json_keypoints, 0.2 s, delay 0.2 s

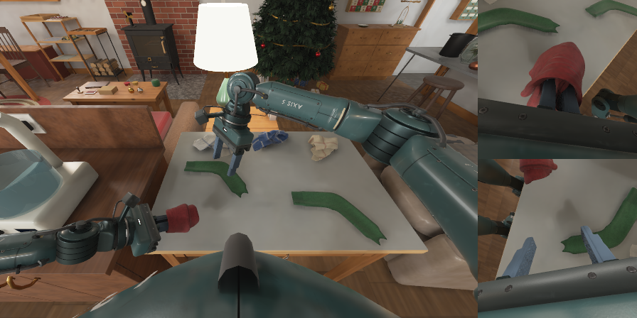R 452 42 966, -18 26 -95, 82 57 0, 70. L 337 168 855, 48 -68 -55, -82 -57 -1, 7. Base. Head 0 45. Camera 110 0 1324, 71 0 -71, 0 -100 0
{"right": {"points": [474.4, 11.0, 1079.9, 415.4, 16.3, 966.3, 489.1, 67.6, 966.0]}, "left": {"points": [279.5, 249.7, 921.3, 326.2, 160.1, 855.2, 348.0, 175.2, 855.4]}, "base": [0.0, 0.0, 0.000], "head": [-0.001, 0.786]}

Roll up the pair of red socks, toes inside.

{"right": {"points": [462.2, 35.0, 1037.9, 397.7, 48.1, 928.0, 471.1, 99.9, 927.8]}, "left": {"points": [282.5, 257.0, 894.0, 330.4, 168.4, 827.6, 350.0, 182.3, 827.6]}}
